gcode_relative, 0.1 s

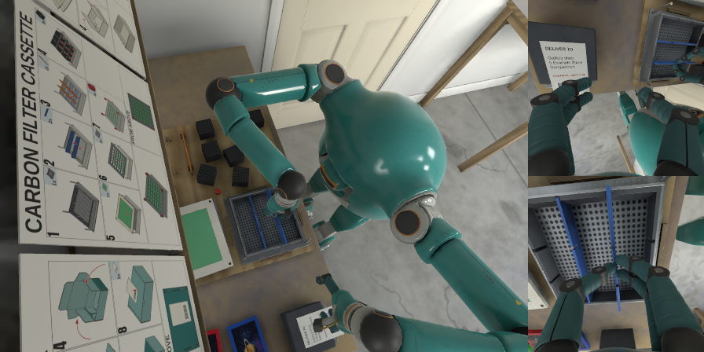R 348 30 70, -1 0 -100, -99 16 1, 0, tips 0 -9 145, 12 7 147, -12 8 147. L 367 297 185, -1 -33 -94, -14 -93 33, 67, tips 0 43 145, 12 -42 147, -12 -42 147. Base. Camera 608 233 1004, -27 -33 -91, -90 42 11

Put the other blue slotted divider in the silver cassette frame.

T1 G91 G1 X-0.1 Y-0.7 Z-2.4 A-0.3 B0.6 C0.0 S0.2
